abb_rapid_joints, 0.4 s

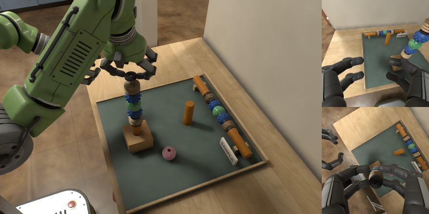R joints -20 -6 86 50 76 -151 121, 507 20 304, 17 29 -94, 86 -50 0, 17, tips 18 -19 130, 18 14 129, -18 22 130, -18 -20 131. L joints 1 -60 50 124 32 -73 97, 432 162 219, 78 -16 -60, -20 -98 0, 49, tips 18 33 131, 18 -32 131, -18 -33 131, -18 33 131. Torso joints 788. Base. Camera 402 -460 731, 23 61 -76, 94 -35 1
T_ROB_R: MoveAbsJ [-20.5,-6.4,86.0,50.4,76.5,-151.1,120.7], vmax, fine, tool0;
T_ROB_R: g_MoveTo 17.0;
T_ROB_R: Set_thumb [18.4,-18.7,129.5];
T_ROB_R: Set_index [18.4,14.3,128.8];
T_ROB_R: Set_middle [-18.4,21.9,130.4];
T_ROB_R: Set_ring [-18.4,-20.4,130.6];
T_ROB_L: MoveAbsJ [1.2,-60.2,50.2,124.1,31.6,-73.0,97.3], vmax, fine, tool0;
T_ROB_L: g_MoveTo 48.5;
T_ROB_L: Set_thumb [18.4,32.5,131.0];
T_ROB_L: Set_index [18.4,-32.0,131.2];
T_ROB_L: Set_middle [-18.4,-32.8,131.2];
T_ROB_L: Set_ring [-18.4,32.6,131.1];
Set_torso [787.9];
Set_base [0.0,0.0,0.0];

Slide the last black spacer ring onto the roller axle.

T_ROB_R: MoveAbsJ [-20.5,-7.2,83.9,52.7,74.8,-149.3,119.1], vmax, fine, tool0;
T_ROB_R: Set_thumb [18.4,-19.4,129.6];
T_ROB_R: Set_index [18.4,14.3,129.2];
T_ROB_R: Set_middle [-18.4,17.9,129.1];
T_ROB_R: Set_ring [-18.4,-16.4,129.1];
T_ROB_L: g_MoveTo 48.3;
T_ROB_L: Set_thumb [18.4,32.0,131.2];
T_ROB_L: Set_index [18.4,-32.3,131.3];
T_ROB_L: Set_middle [-18.4,-32.6,131.2];
T_ROB_L: Set_ring [-18.4,32.4,131.0];
